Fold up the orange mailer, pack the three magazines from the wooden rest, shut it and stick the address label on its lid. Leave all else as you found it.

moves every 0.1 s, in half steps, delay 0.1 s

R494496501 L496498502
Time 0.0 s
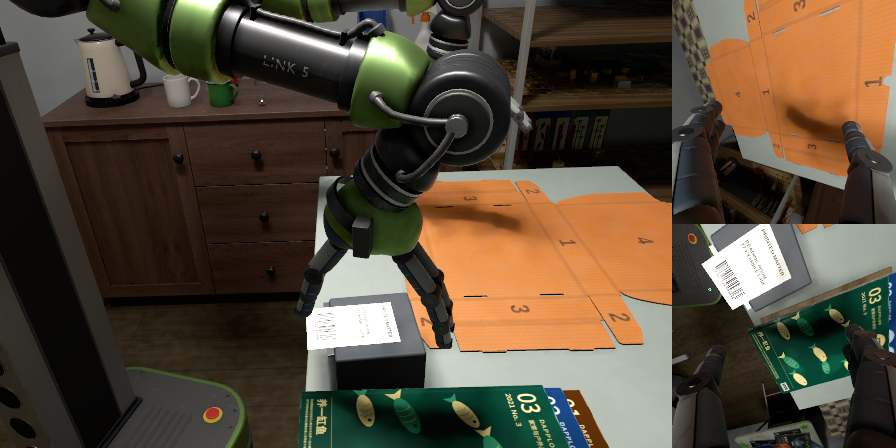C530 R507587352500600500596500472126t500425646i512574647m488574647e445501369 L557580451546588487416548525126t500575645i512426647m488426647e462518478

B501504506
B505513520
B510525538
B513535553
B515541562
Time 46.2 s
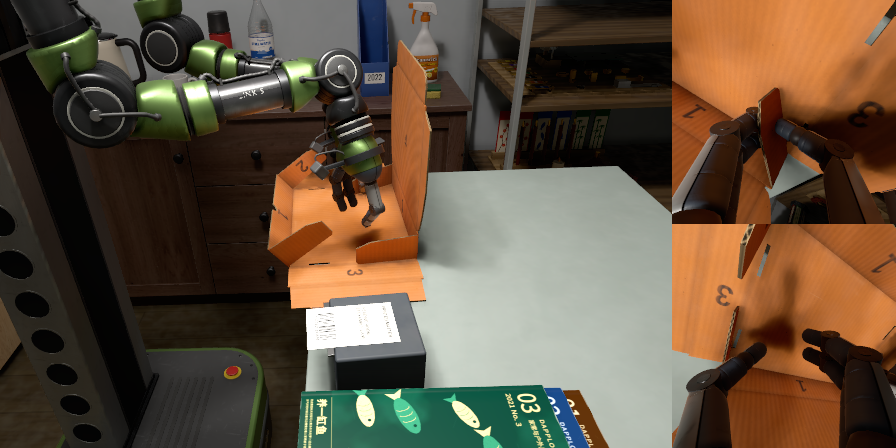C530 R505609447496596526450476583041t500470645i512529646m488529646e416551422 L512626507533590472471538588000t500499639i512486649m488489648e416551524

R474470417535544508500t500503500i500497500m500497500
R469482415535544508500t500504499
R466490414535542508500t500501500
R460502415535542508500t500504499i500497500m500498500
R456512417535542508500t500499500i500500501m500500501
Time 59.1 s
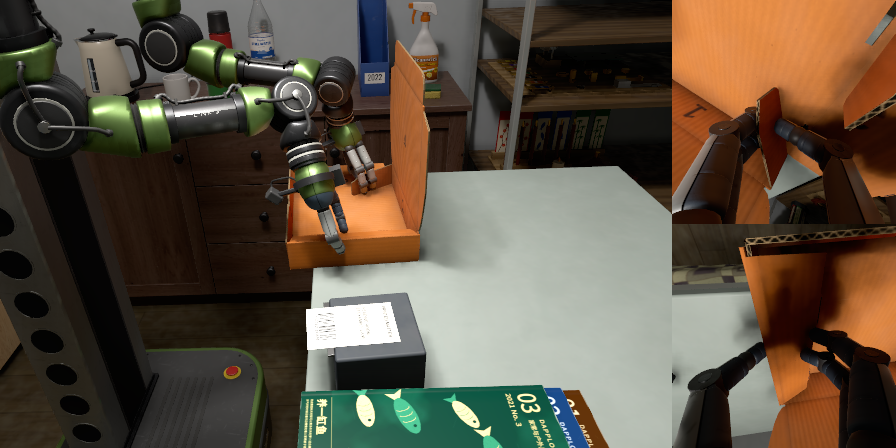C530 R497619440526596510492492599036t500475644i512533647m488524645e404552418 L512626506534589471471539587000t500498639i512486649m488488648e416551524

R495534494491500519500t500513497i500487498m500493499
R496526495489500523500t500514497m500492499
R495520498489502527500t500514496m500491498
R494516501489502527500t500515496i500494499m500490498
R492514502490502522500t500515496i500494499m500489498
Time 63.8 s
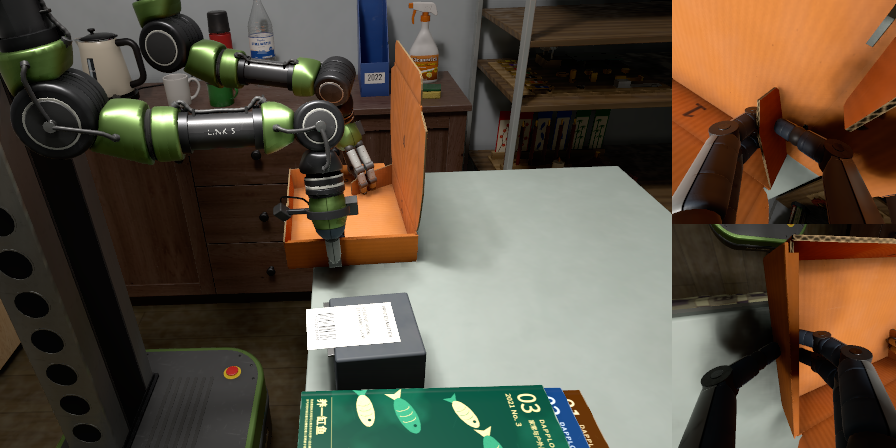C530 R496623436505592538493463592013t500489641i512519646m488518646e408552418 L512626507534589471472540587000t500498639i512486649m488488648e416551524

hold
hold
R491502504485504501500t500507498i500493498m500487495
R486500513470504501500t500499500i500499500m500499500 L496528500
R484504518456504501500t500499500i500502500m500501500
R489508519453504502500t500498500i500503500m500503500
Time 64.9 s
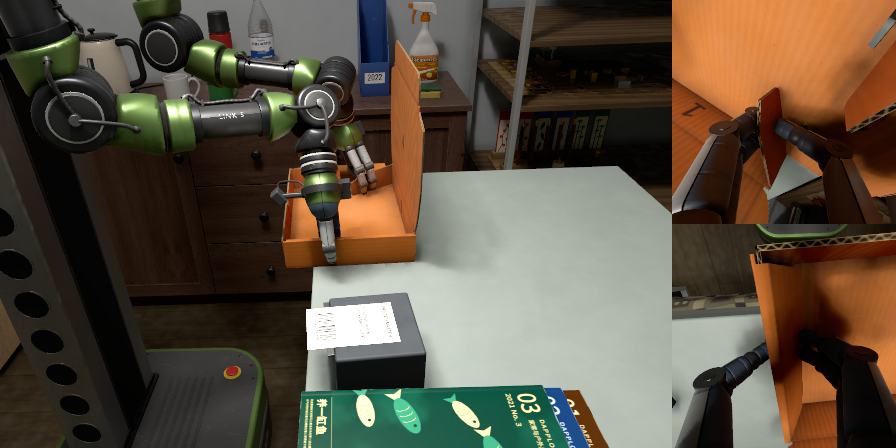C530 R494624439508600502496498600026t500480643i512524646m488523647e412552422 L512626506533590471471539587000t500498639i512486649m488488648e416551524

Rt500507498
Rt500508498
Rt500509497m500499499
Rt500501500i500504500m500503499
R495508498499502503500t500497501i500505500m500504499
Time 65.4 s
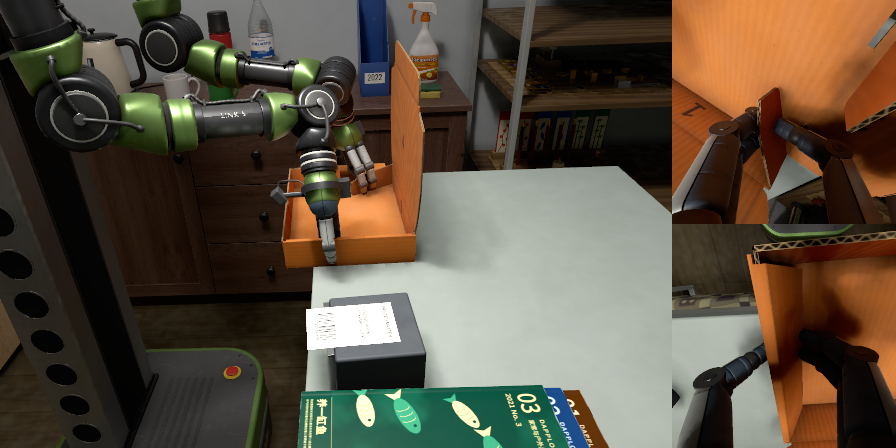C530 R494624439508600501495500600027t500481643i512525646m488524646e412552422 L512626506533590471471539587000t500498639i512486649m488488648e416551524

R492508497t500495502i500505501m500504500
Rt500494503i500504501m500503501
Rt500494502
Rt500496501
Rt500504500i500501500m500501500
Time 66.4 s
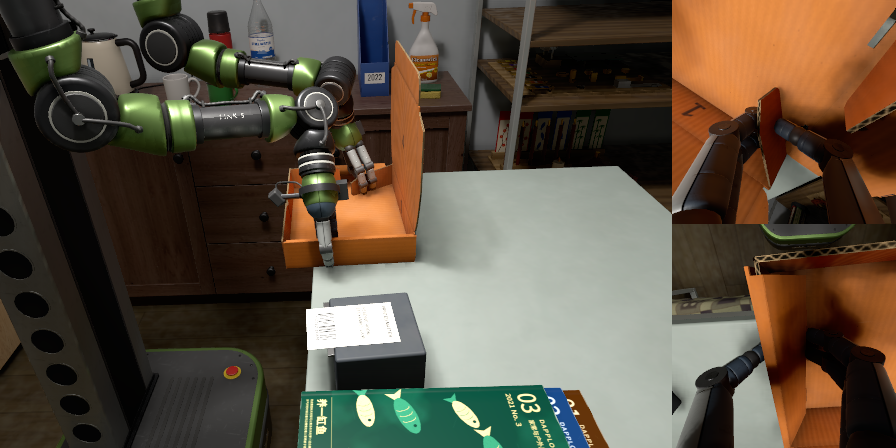C530 R493625439507600501497500600035t500479646i512532647m488531646e412552422 L512626506533590471471539587000t500498639i512486649m488488648e416551524

Rt500505498i500496499m500496499
Rt500514494i500487497m500488497
Rt500523489i500480495m500480495
Rt500525488i500480495m500480495
Rt500525488i500485496m500485496
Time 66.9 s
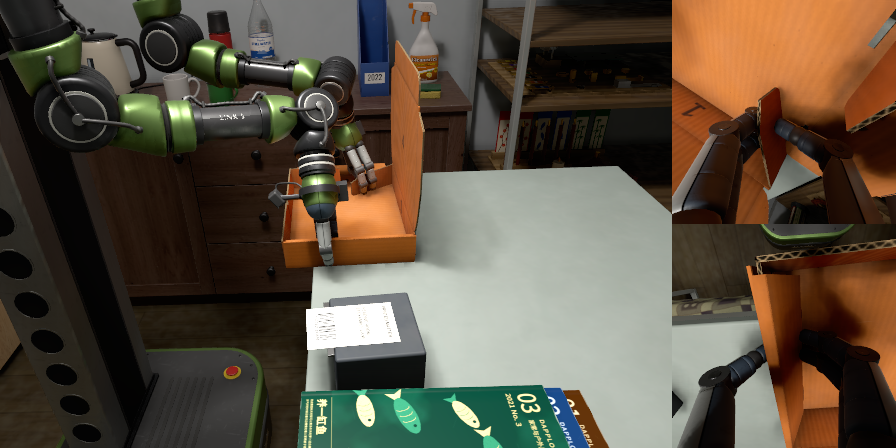C530 R493625438507600500497500600019t500485644i512521644m488520644e412552422 L512626506533590471471539587000t500498639i512486649m488488648e416551524

Rt500525488i500488497m500488497
hold
Rt500524488
Rm500487496
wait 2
R504498503507498501500
R503496501513498500500
R504496498518500500500
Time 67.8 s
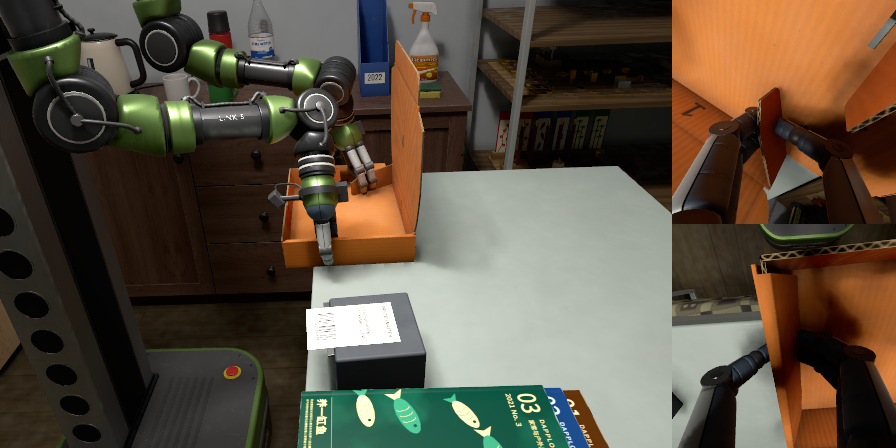C530 R493625438506600503497497600018t500486644i512521645m488520645e411552421 L512626506533590471471539587000t500498639i512486649m488488648e416551524

R503496496521500501500
R505494496522500501500
R505494496524500500500t500522489i500485495m500485495
R505494496522500499500
R505494496517500499500
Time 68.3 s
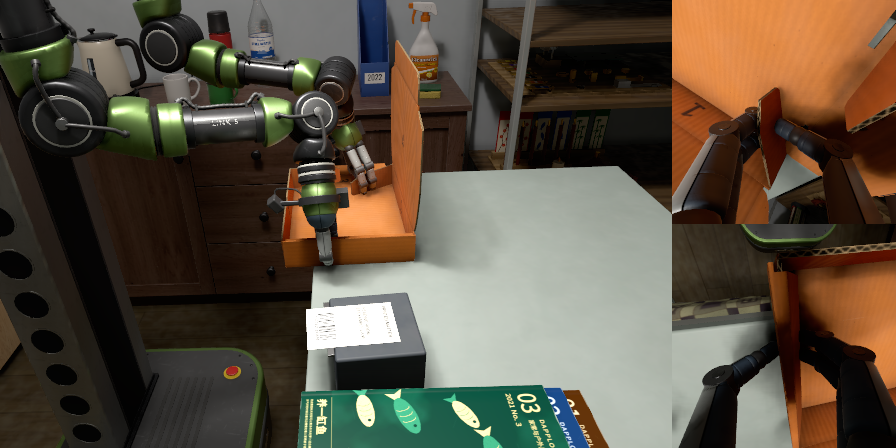C530 R493625437506598518497482598017t500488643i512522646m488522646e408552419 L512626506533590471471539587000t500498639i512486649m488488648e416551524

Rt500519490i500484494m500483493
R503496496
hold
hold
R501498497
hold
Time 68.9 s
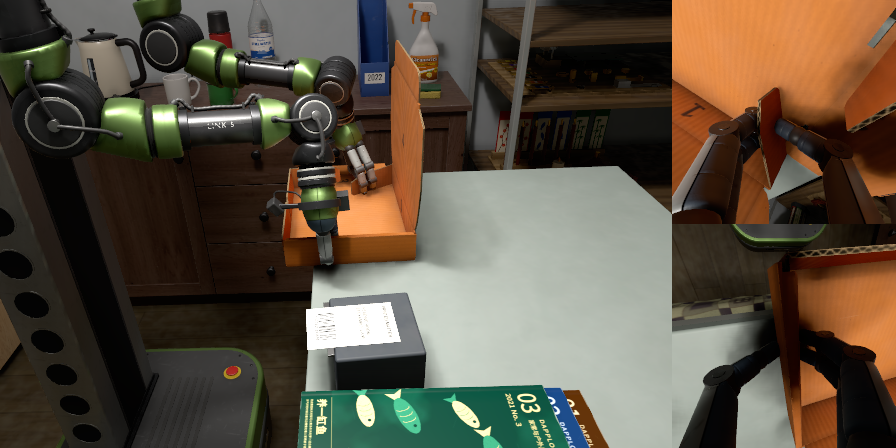C530 R493625436507597522497478597016t500489642i512523646m488523646e407552419 L512626506533590470471539587000t500498639i512486649m488488648e416551524

Rt500518492i500483494m500482493
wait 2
R501498497505500502500
R501500497509500500500 L496528500
R502502499512500501500
R502502499513500500500
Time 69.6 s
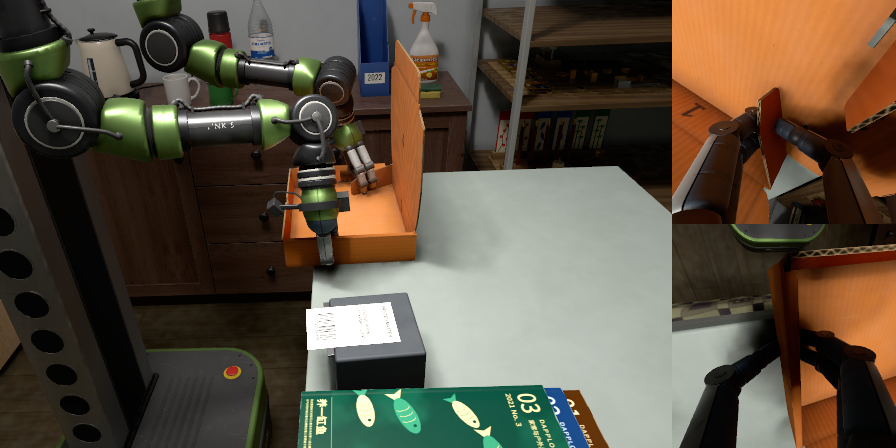C530 R493625436506597525497475597016t500489643i512523646m488523646e407552418 L512626506533590471471539587000t500498639i512486649m488488648e416551524

R502502499513500500500
R502500499513500500500
R502500499513500500500
R500498500513500500500
R501498502516500501500
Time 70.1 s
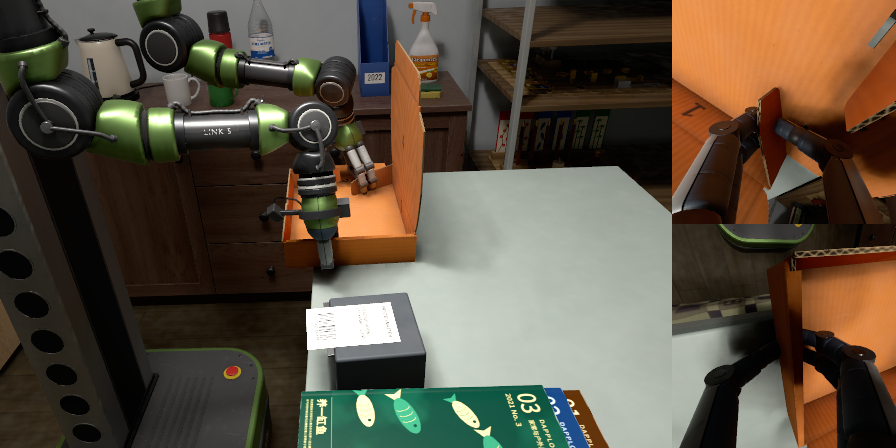C530 R493625436506594533497467594016t500490643i512523646m488523646e406552418 L512626506533590471471539587000t500498639i512486649m488488648e416551524

R503498501513500500500t500516492m500481492
R503498501512500501500
hold
hold
hold
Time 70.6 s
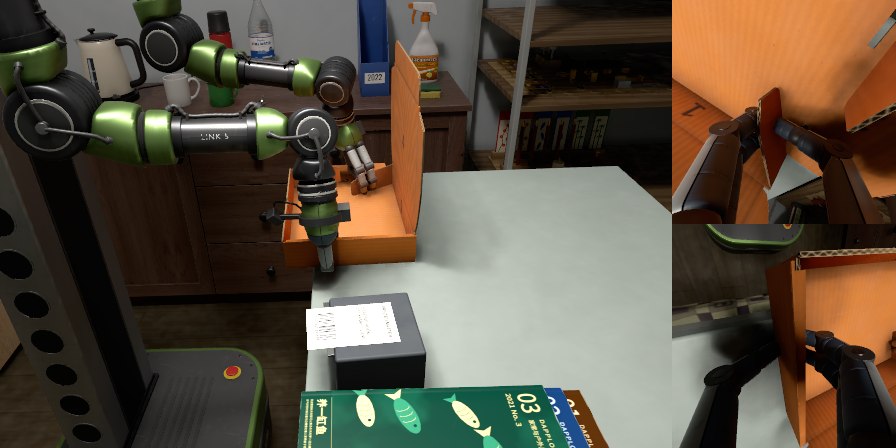C530 R493625436506592539497461592016t500489643i512522646m488522646e406552418 L512626506533590471471539587000t500498639i512486649m488488648e416551524

hold
R502498504484500499500t500509496i500492497m500491497 L496530500
R503496505469500499500t500501500i500500501m500500501 L496534500
R502496510455500499500t500498500i500502500m500502500
R501496513452500501500t500498500i500503500m500503500
R501498513451500499500t500497499i500504499m500504499
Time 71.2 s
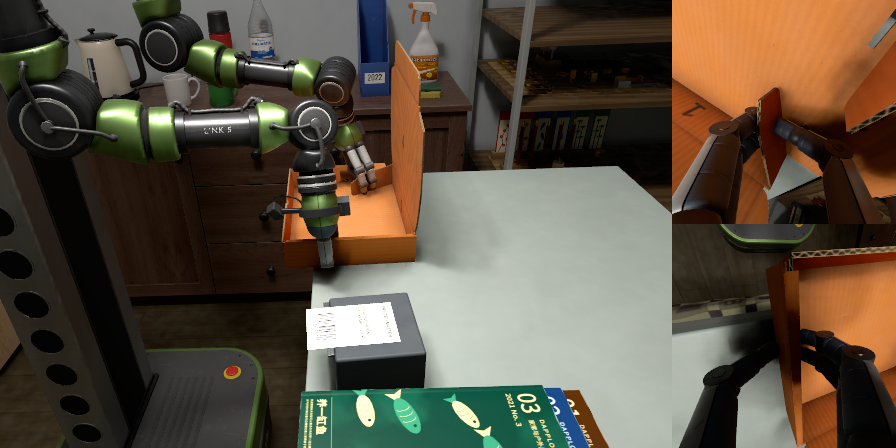C530 R493624437506597524497476597021t500486644i512524647m488524646e408552419 L512626506534589471472539587000t500498639i512486649m488488648e416551524

R501500513449500500500
R503500512449500500500i500501500
R503500512449500500500
R503498512451500499500
R503496512453500498500t500502499
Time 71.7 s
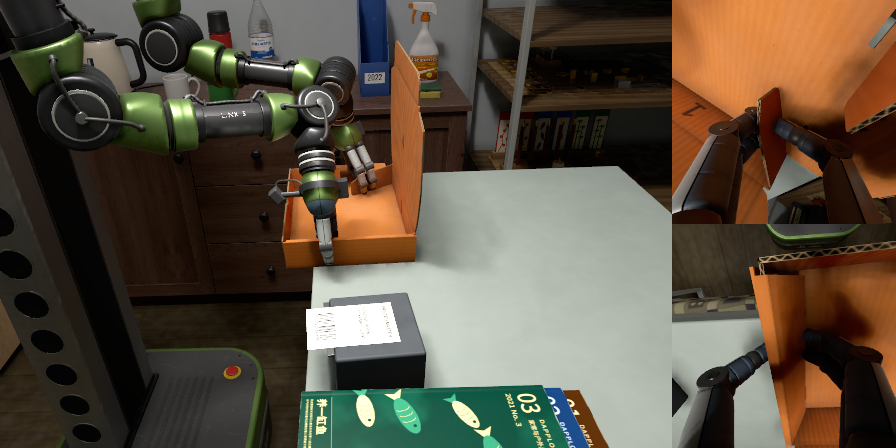C530 R493624438507599490497510599029t500482644i512528646m488528645e415551424 L512626506534589470472540587000t500498639i512486649m488488648e416551524

R502496510464500499500t500503499m500500501
Rt500504499i500498500
Rt500497501i500501500m500497501
Rt500500501i500498500m500499500
Rt500504499i500496499m500498499
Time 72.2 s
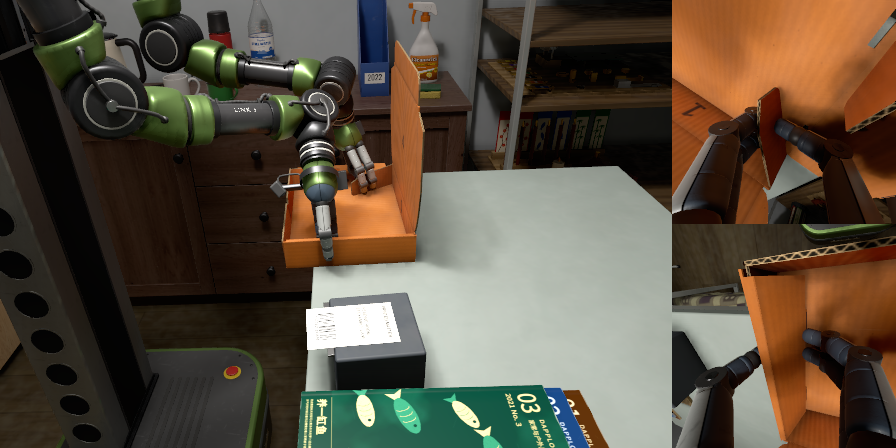C530 R493623439508596471497529596031t500479645i512528646m488527646e419550428 L512626506534589470471540587000t500498639i512486649m488488648e416551524

Rt500508497i500495499m500498499
R504502498t500516494i500489498m500491498
Rt500523489i500482495m500484495
Rt500524489i500481495m500483495
Rt500523489i500480494m500483495
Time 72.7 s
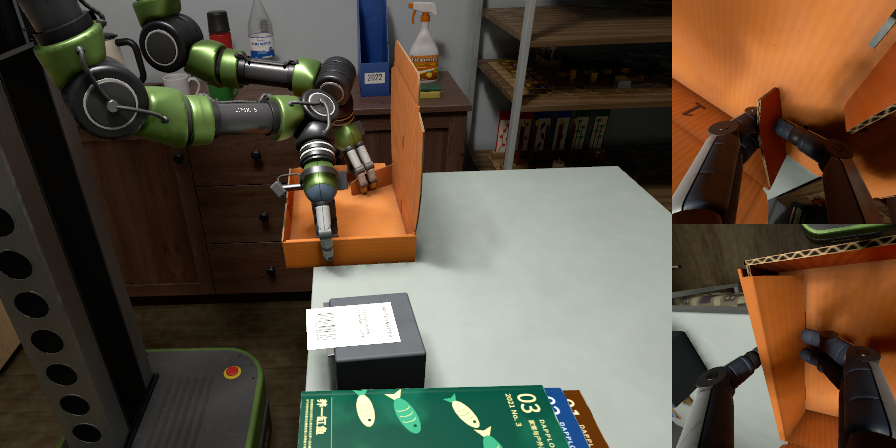C530 R493624438507595471497529596025t500483643i512526646m488524646e419550428 L512626506534589471471540587000t500498639i512486648m488488648e416551524

Rt500521491
hold
Rt500521490
hold
hold
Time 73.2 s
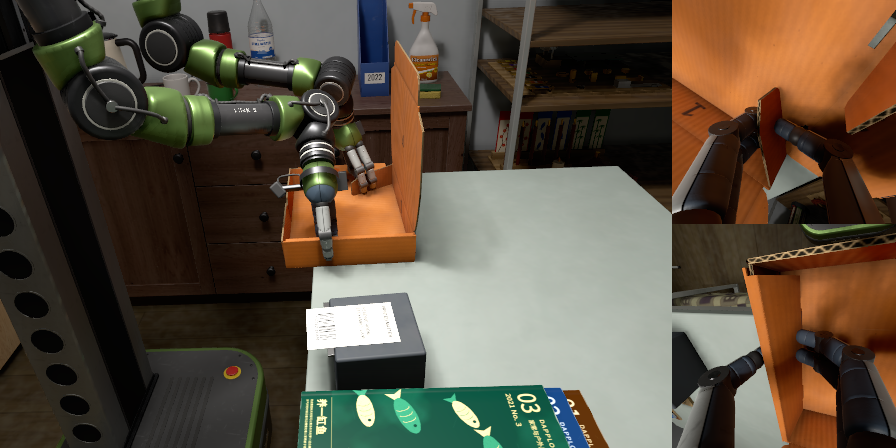C530 R493623438507596472497529596019t500484643i512521645m488520645e419550428 L512626506534589471471540587000t500498639i512486648m488488648e416551524

hold
hold
R504500503504500500500
R504500500509498500500
R504500498513498500500
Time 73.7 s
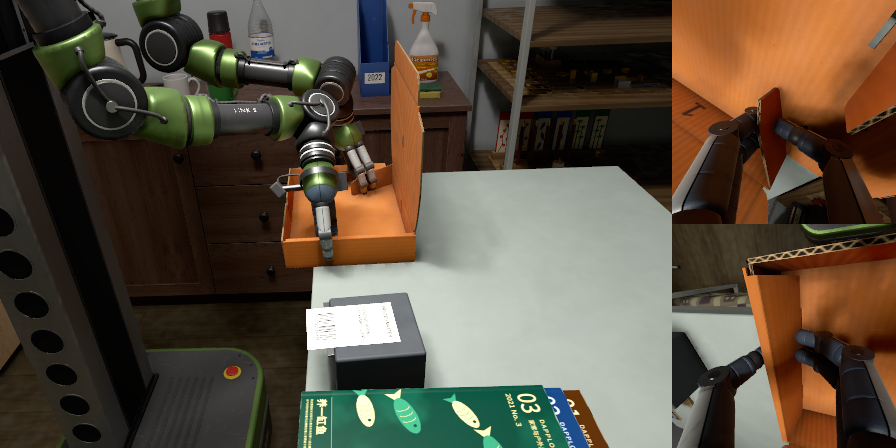C530 R493623438507596473497527596018t500484643i512521645m488520645e418550427 L512626506534589471471540587000t500498639i512486648m488488648e416551524

R504500498515498499500
R503500496516500501500
R503500496516500501500
R505500496516500501500
R505498496518500500500t500520491i500485495m500487496
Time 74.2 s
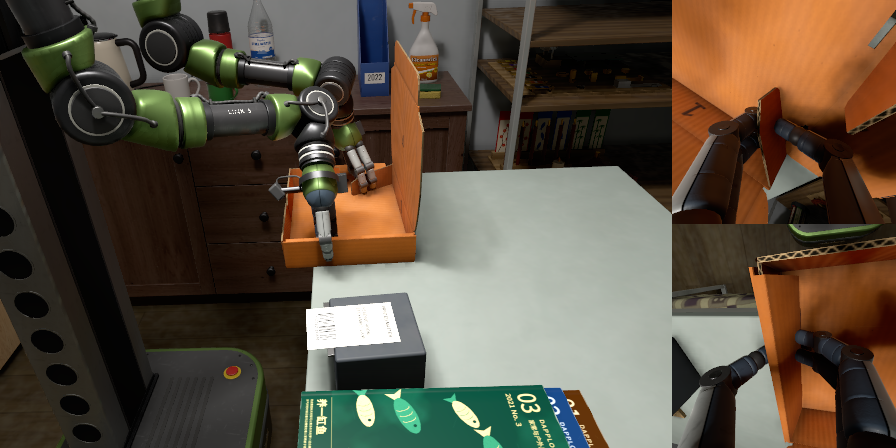C530 R493623437507598483497517598015t500487642i512520645m488519645e415551424 L512626506534589471471540587000t500498639i512486648m488488648e416551524

R505498496518500500500
R505498496518500500500i500484494m500486495
R505498496515500499500m500485495
R505498496515500499500
R503498496i500482494m500483494
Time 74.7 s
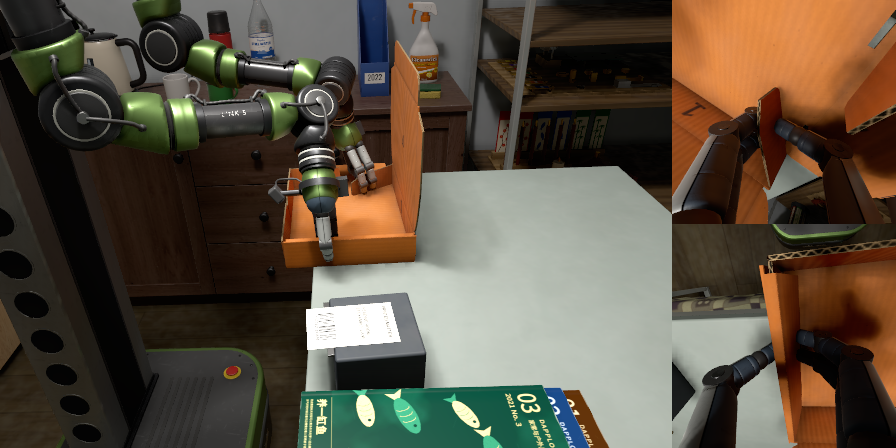C530 R493623436507600495497505600013t500490642i512520645m488520645e412552422 L512626506534589470471540587000t500498639i512486649m488488648e416551524

hold
hold
hold
Ri500481493m500482494
hold
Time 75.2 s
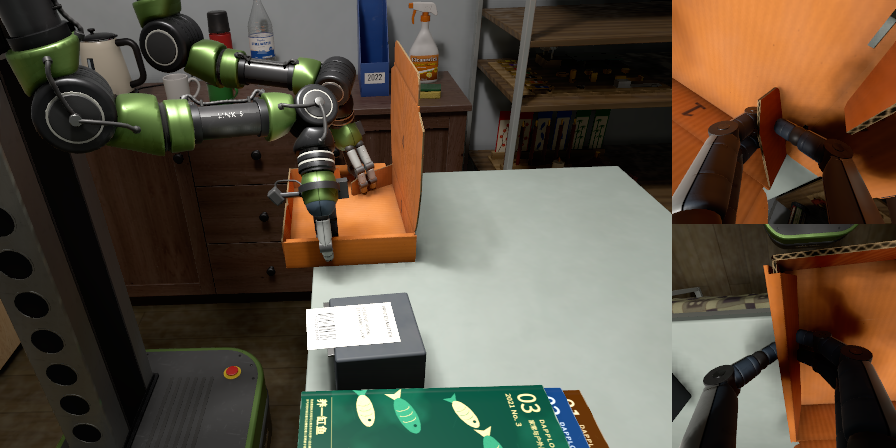C530 R493623436507600499497502600012t500490642i512520646m488519645e411552421 L512626506534589470471540587000t500498639i512486649m488488648e416551524

hold
hold
hold
hold
hold
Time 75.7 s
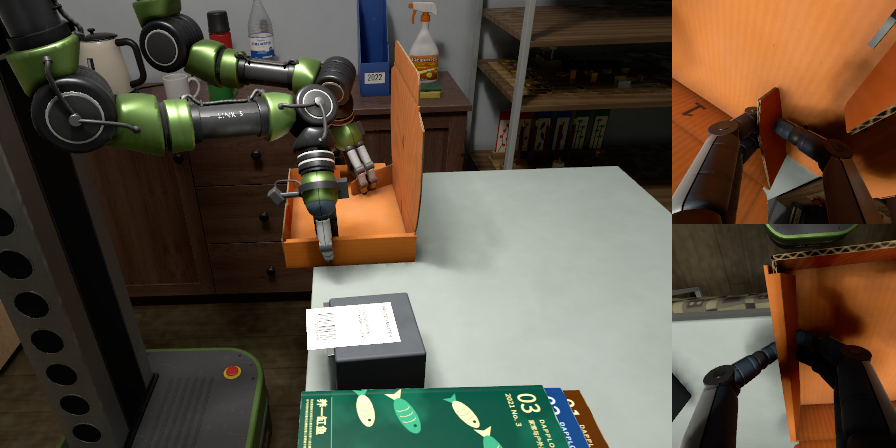C530 R493623436507600499497502600011t500490642i512519646m488519646e411552421 L512626506534589470471540587000t500498639i512486649m488488648e416551524

hold
hold
R504498498503500501500t500517493m500482493
R503498496507500501500
R502500495509500500500
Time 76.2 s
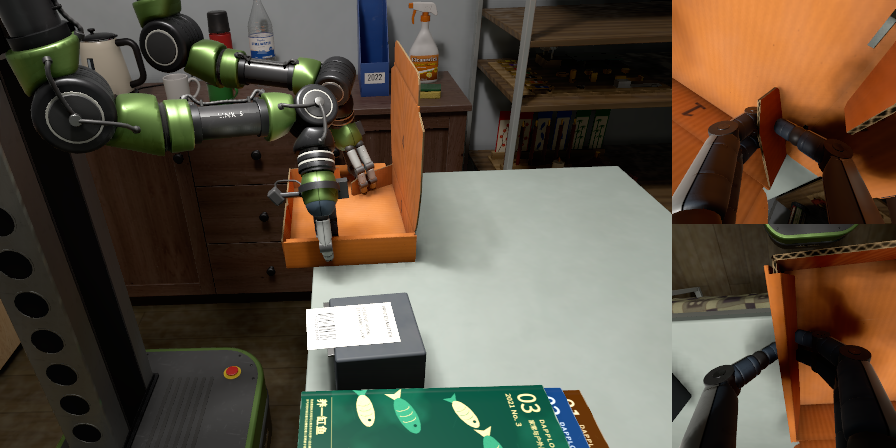C530 R493623436507600499497501600010t500491642i512519646m488518646e411552421 L512626506534589470471540587000t500498639i512486649m488488648e416551524

R504500494509500500500t500517492i500481492m500481492
R504500494510500502500
R504500494510500502500
R503500492510500502500
R501500493509500500500
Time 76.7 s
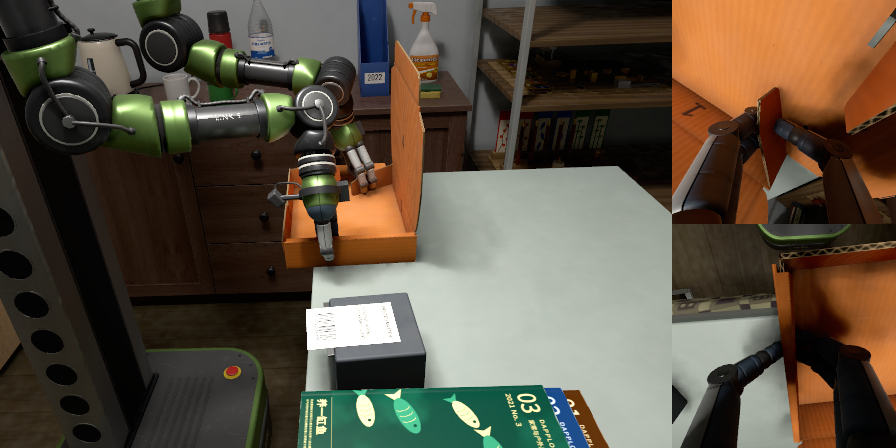C530 R493623435507600506497494600007t500494642i512518646m488518646e410552420 L512626506534589470471540587000t500498639i512486649m488488648e416551524

R501498493509500500500t500513494i500480492m500480492
R501498493509500500500
R500498491512500501500
R502498490512500501500 L496534500
R502498490510500502500t500513494i500481492m500480491
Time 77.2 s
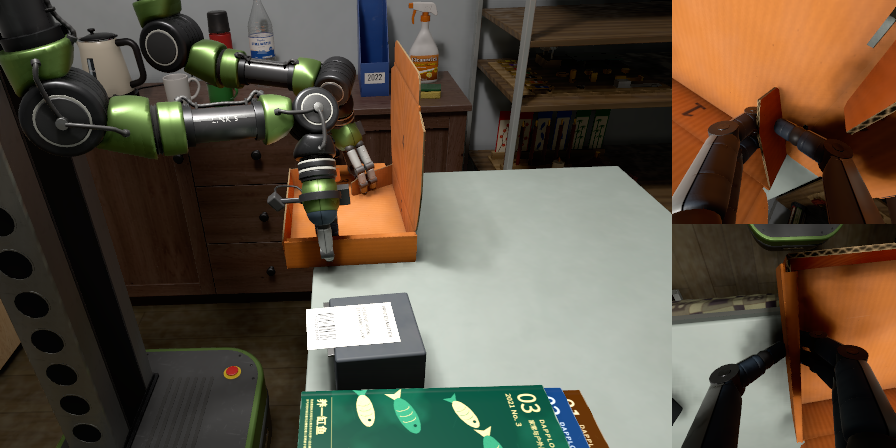C530 R493623435507599513497487599003t500496641i512516645m488516646e408552419 L512626506534589470471540587000t500498639i512485649m488488648e416551524

R500498491509500500500
R500496491
hold
Rt500511495i500479491m500479490
hold
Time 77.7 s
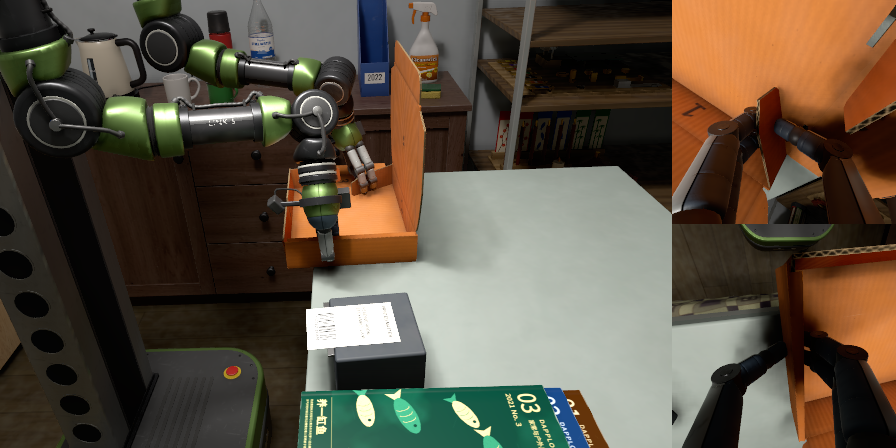C530 R493623434507598518496482598003t500497641i512517646m488517646e408552419 L512626506534589470471540587000t500498639i512485649m488488648e416551524

hold
R502496499496500502500t500505498i500489496m500489496 L496526500
R505494506492498502500t500501500i500499500m500499500 L496520500
R505490511487498501500t500499500i500501500m500501500 L496518500
R504484514484498499500t500500499i500500499m500500499
R501476513482500500500t500500498i500501499m500501499
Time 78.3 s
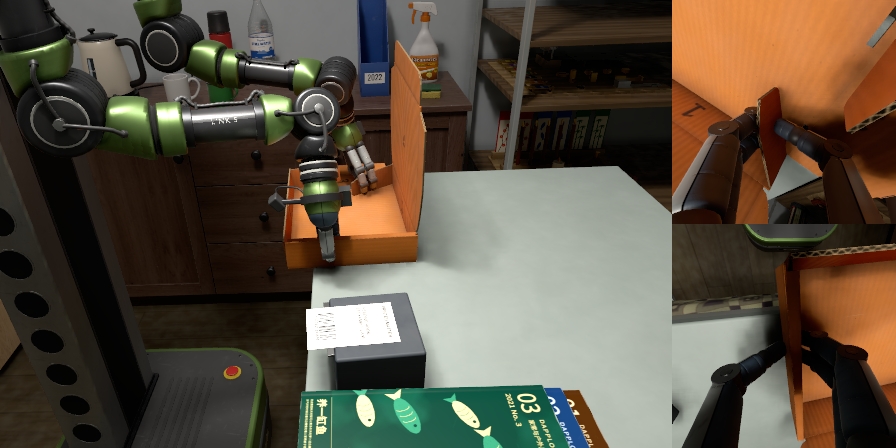C530 R494622435506599513496487599007t500494643i512518647m488518647e409552420 L512626506533590471471539587000t500498639i512486649m488488648e416551524

R501466511481500498500t500500499i500503500m500503500
R503442507485500496500t500489500i500506500m500506500
R507422501486500493500t500485501i500504500m500503500
R507436486490500493500t500484501i500502500m500502500
R504470471t500492502m500500501
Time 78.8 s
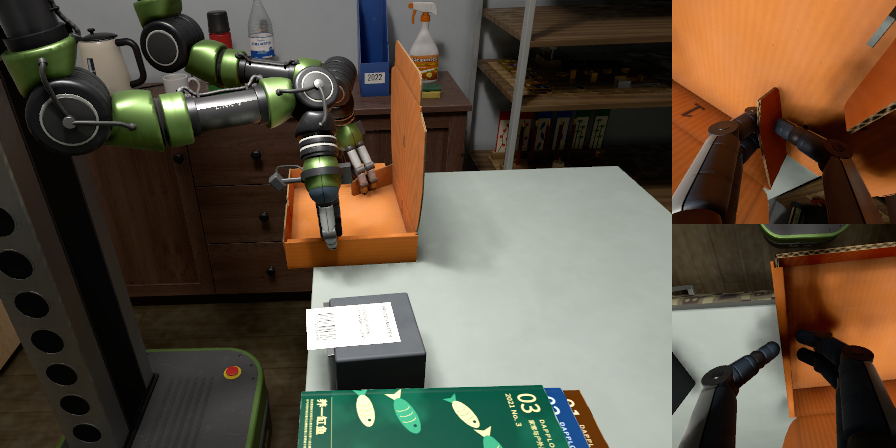C530 R495612436509600502496498600024t500481644i512522646m488522646e409552420 L512626506533590471471539588000t500498639i512486649m488488648e416551524

R502508471t500498502
R500532482
R502544495
R500548500t500501500
R500540500i500500502
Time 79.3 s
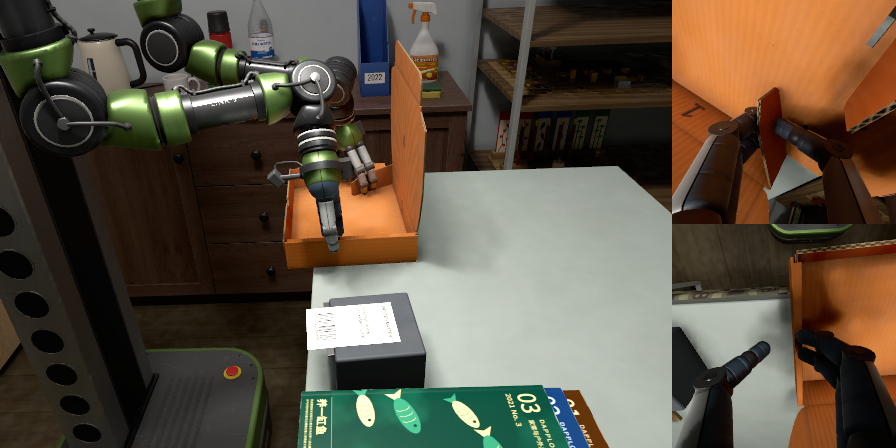C530 R495613432510600501495499600028t500476646i512521644m488522647e409552420 L512626506533590471471539588000t500498639i512485649m488488648e416551524

hold
Ri500503506
hold
Ri500505508
hold
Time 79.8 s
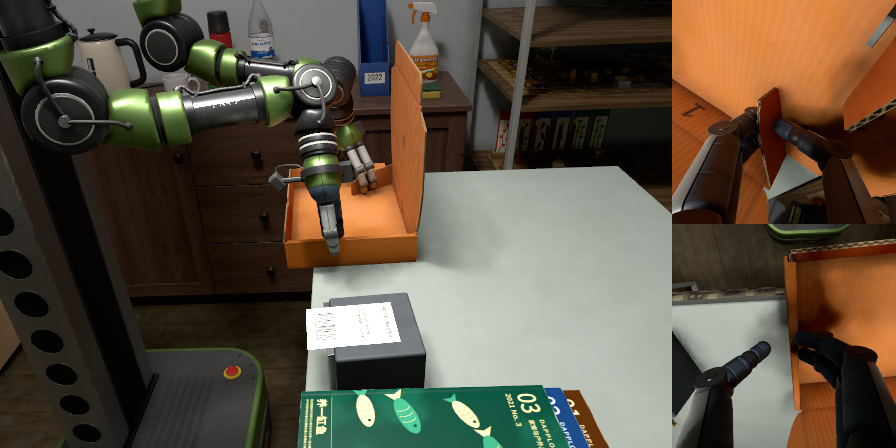C530 R495614433509600503495498600026t500477646i512519641m488522647e409552420 L512626506534590471471539587000t500498639i512485649m488488648e416551524

R500508491t500498500i500510509m500503500
R500472491i500512509
R511458515496498500500t500495500i500517508m500505500
R532464560496494502500i500516505
R554486601497492504500t500494500i500504498m500505500
